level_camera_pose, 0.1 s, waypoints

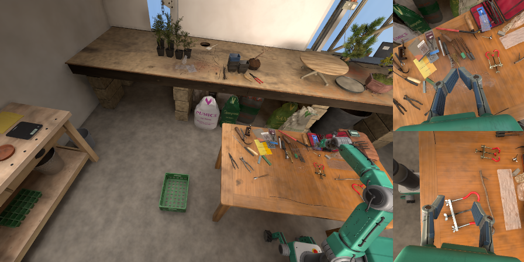R 1376 1043 366, -50 85 19, 37 1 93, 59. L 918 918 648, 18 85 50, 94 0 -33, 3. Base. Camera 2086, 5 78 63, 100 -6 0
R844761342450585519537501593059 L729729412518585550594500467003 B500500500

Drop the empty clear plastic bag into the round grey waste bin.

R845761342451585520536500593059 L730729412518585550594500466001 B494514501
